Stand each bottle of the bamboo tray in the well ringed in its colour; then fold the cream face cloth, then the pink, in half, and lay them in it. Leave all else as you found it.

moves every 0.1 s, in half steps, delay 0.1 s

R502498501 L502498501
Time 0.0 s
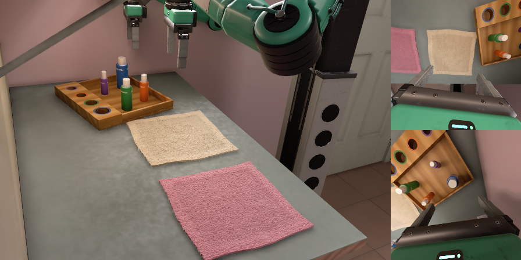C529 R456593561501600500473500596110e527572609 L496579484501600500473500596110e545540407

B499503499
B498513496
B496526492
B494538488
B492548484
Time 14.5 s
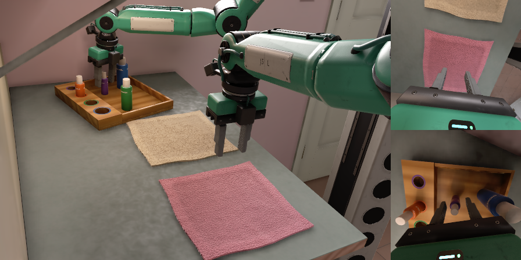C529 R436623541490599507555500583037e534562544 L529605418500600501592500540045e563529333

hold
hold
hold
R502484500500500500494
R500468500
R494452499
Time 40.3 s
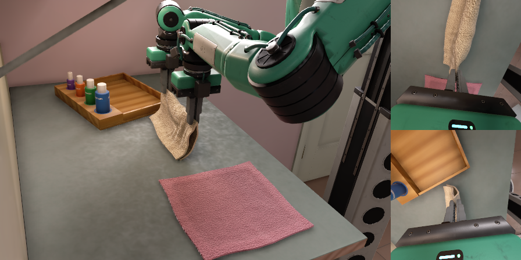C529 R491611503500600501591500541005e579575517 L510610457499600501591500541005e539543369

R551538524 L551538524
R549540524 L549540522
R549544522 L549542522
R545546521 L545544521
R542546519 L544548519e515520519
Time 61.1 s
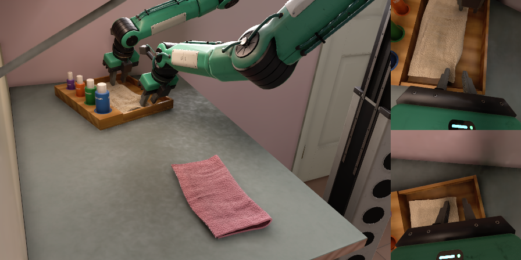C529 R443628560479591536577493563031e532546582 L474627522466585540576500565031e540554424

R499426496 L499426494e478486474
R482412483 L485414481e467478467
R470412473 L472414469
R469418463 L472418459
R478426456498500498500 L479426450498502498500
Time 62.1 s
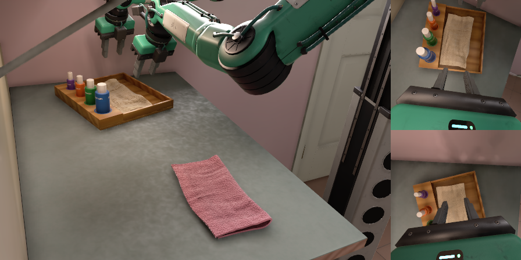C529 R443598542483594531579494561041e527541582 L474597502471589535578501562041e532548400

R575504410487508494500e514532472 L566506401486508488500
R574508412489508494500e517534468 L566510403487508490500
R574512414491508495500e518534464 L565514405487508492500
R574516412492506497500e518534462 L567518409489506492500
R574518414492506497503 L567520409491506493503
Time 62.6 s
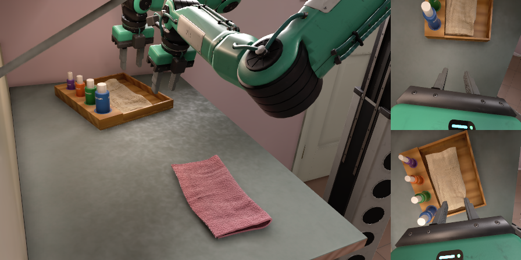C529 R463600519491597521583496556041e531550575 L490599477482595525583501556041e538547378

R574520416492506497500 L567522409491506495500
R574518416492506497500 L567522409491506495500e542486424
R574518414492506499500 L566520411491506495500e542480426
R574520414492506499500 L566520411491506495500
R574520416492506497500 L566520411491506495500
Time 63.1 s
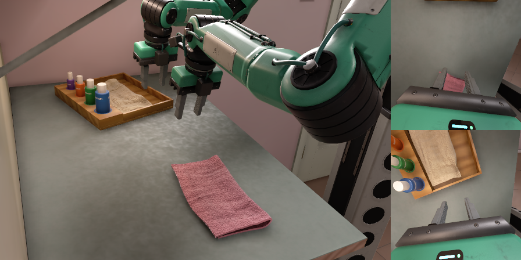C529 R482605496494599515586498551044e538559564 L507604453488598518586501552044e550544357

R575520419492504497500e524528449 L564520411491506495500
R573518418494504497500e524524449 L564520413491506495500
R574518416492506499500e529524446 L564520413491506495500
R574520416492506499500e533524444 L564518413491506495500
R573520418492506497500e533522444 L566518411491506495500
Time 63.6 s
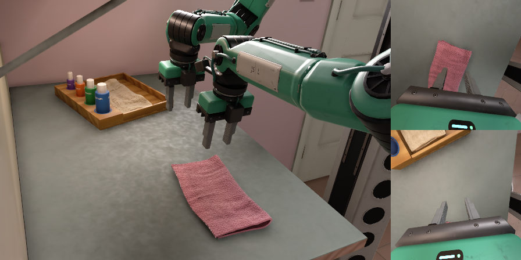C529 R501610474496600509588499547044e546567551 L524609429493599511588501547044e564538340

R573518418492506497500e533520442 L564518413493506495500
R573518418492506497500e535518443 L564518413491504495500
R569518424492506499500e535514447 L561518418491504495500
R561516433492504499500 L554516427492504497500
R546512452 L541512448494504497500
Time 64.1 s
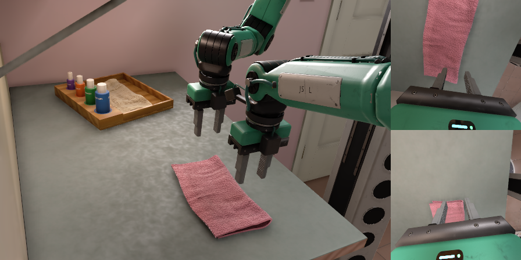C529 R520616452499600503591500542044e555572536 L541615406498600503590500543044e579527326

R529506470496502499500 L527506470
R514502488 L512500488498502498500
hold
hold
hold
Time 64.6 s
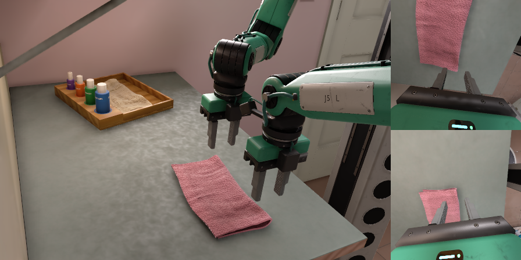C529 R527617444500600500591500541044e559573530 L546617398500600501591500540044e584522322

hold
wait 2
R499498504 L501498504
R499498506 L501498506
hold
hold
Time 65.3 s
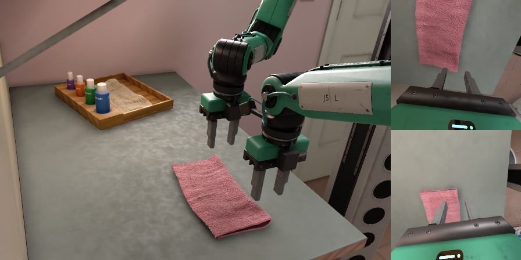C529 R526617444500600500591500541044e559573531 L546617398500600501591500541044e584522322

hold
R502508502 L501508504
R501520504 L501520506
R499536506500498500500 L500536510500498500500
R499546506 L498546514
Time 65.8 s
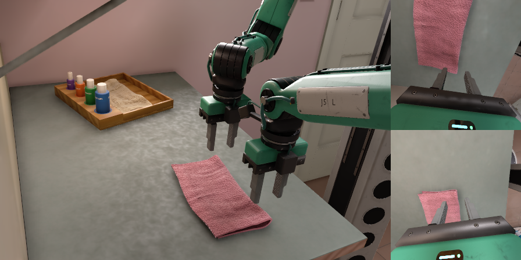C529 R526620445500600500591500541044e560573531 L546620399500600501591499541044e584524323

R499544504e498500502 L498544510500498502500
R500534502 L501534506
R500526502 L504526503
R502522502 L502522502
R502520502 L502520502
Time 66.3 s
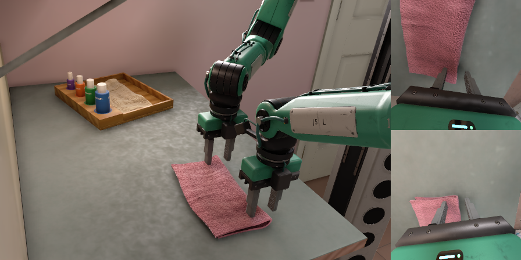C529 R526630445500600500591500541044e560573532 L546629400500600501591500542044e583530327

R502516502 L502516502
R502510502 L502508502
hold
R502508502
hold
R504508503500500498488 L502504502500500498487
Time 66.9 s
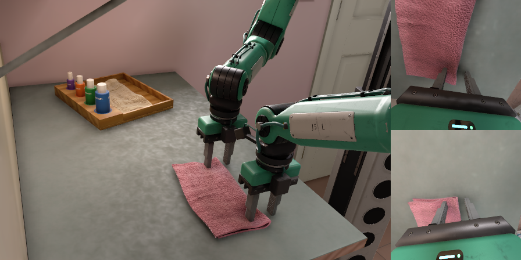C529 R526633445499600500591501541043e561573531 L546632400499600500591501542044e583531328

R504506503
R502506502500498498475 L502502502500500498478
R505504505 L506500503
R507504505502500498490 L508500503500500498491
R507506505502500498490 L508502503500500498491
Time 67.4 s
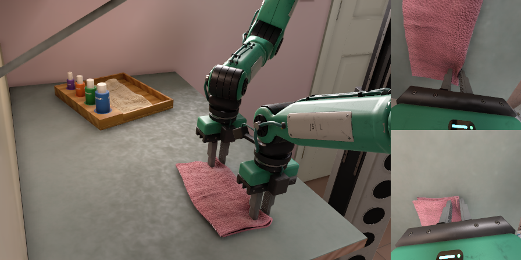C529 R526632445499600500591501542013e561573532 L545632400499600500591501542011e583531328

R503506505500500498494 L504504501500500498495
R501506504500500498494 L502502500500500498495
R499504504 L502500500500500500500
R499504504
hold
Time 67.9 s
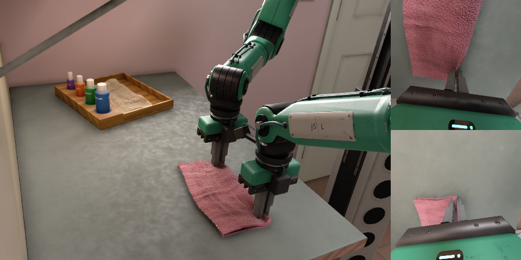C529 R526632445500600500591500542007e561573531 L546632400499600501591500542006e583531328

L500502500500500500490
hold
hold
R495494505 L495490503
R489478506 L489474504
R482456509e479494505 L480452509e483482493
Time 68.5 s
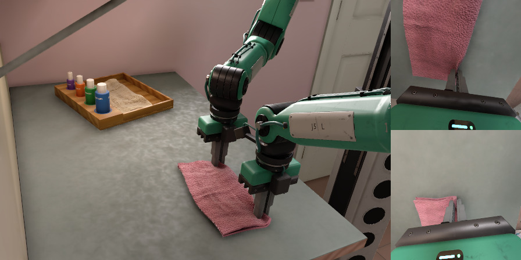C529 R526632445500600500591500542007e561573531 L546632400500600501591500542005e583531328

R476436510 L474434514
R472426514 L471428518
R471428518502500500490 L468430521
R463436529504500501500 L461436532504500501500
R453446541506500501500e461486516 L453446545508500503500
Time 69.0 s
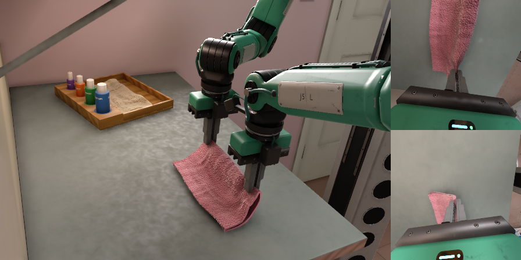C529 R520618447500600500591500542005e555572533 L539618403499600501591500542004e578527326

R443458556508500501500e456484526 L442458558511500506500
R437466567510500502500e457482530 L437468569513500506500
R434470573512500500500e459482532 L434472573515500506500
R434470573512500500500e459478532 L434470575515500506500
R434472575512500502500e458476534 L434470573515500508500
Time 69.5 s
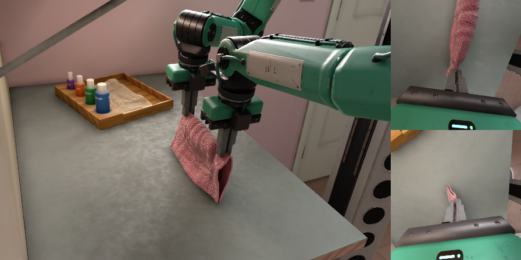C529 R504606462499600508591497542004e545568540 L523605419495599511591500542004e567530332

R434472575512500502500e460476534 L432470572515500508500
R434472573512500502500e460474534 L434472573515500506500
R432474572512498502500 L434472575513498506500
R428478574510496502500 L435478577513496508500
R426484575510492502500 L435484581513492508500
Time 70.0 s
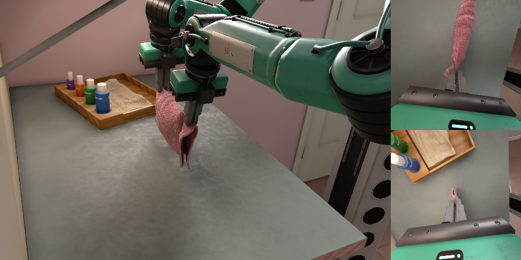C529 R485599481498598519591494542004e535561549 L505598438490597524591499542004e554535343

R422488575508490503500 L437490583511490508500
R420492573508488503500 L436494585509488507500
R418496574508486503500e460460534 L436494585509486505500e454520574
R418496574508486503500 L436494585511486506500e456516574
R418494574508486503500 L437494583511486508500
